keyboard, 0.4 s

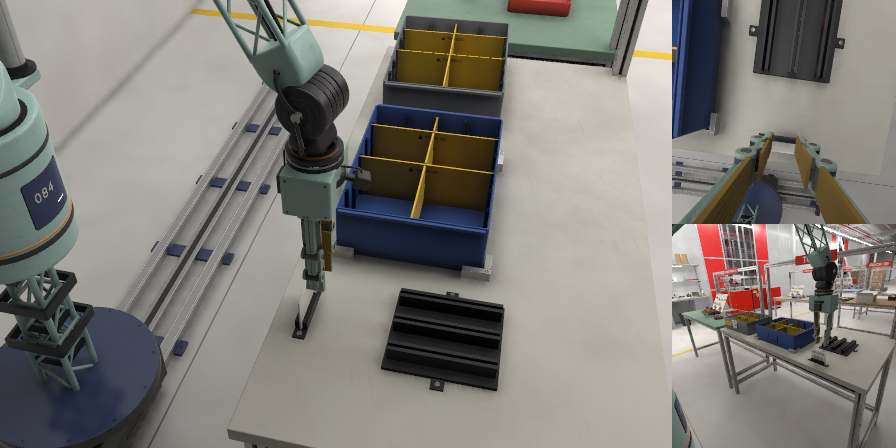R -41 858 884, 0 100 0, -24 0 -97, 40. Camera 985, -1 65 76, 100 1 0

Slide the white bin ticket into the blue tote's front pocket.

> a7 f2 w2 z40
